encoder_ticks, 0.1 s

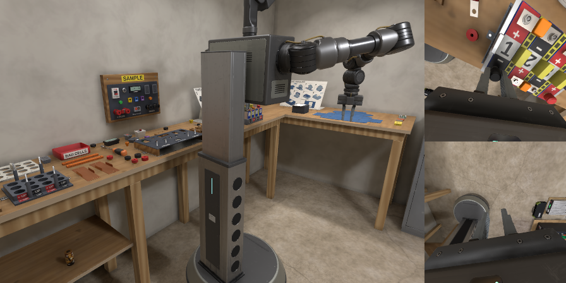R joints 106 38 -118 108 -69 6 -44, 501 -291 1032, 0 0 -100, 38 -92 0, 27. L joints 94 41 -119 61 -69 15 46, 603 471 978, 0 0 -100, 91 41 0, 23. Torso joints 842. Base. Camera -880 -800 1321, 63 71 -30, 75 -66 0
3251,2485,700,3281,1267,2116,1543,27,3121,2509,696,2739,1267,2221,2575,23,842,0,0,2048

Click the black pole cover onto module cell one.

3251,2485,700,3281,1267,2116,1543,27,3115,2507,696,2734,1272,2221,2573,0,843,0,0,2048
